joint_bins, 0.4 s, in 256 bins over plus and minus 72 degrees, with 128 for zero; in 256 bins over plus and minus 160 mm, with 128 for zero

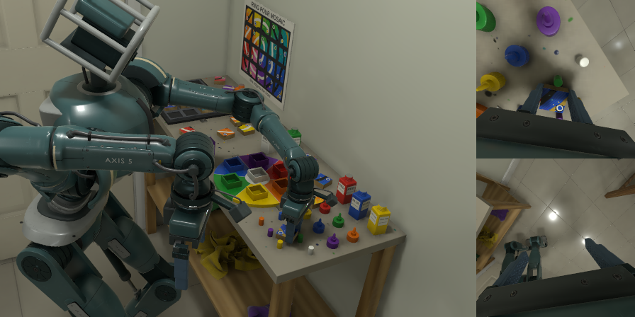R joints 1 130 6 102 131 -88 13, 361 -411 300, 0 0 -100, 0 -100 0, 110. L joints 84 13 -94 68 -94 83 38, 540 41 21, 0 0 -100, -31 -95 0, 47. Torso joints 328. Base. Camera 513 -1056 923, -11 84 -53, 98 17 7

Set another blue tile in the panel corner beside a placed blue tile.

128 128 128 128 128 128 128 255 130 129 129 129 129 131 128 91 128 128 128 128
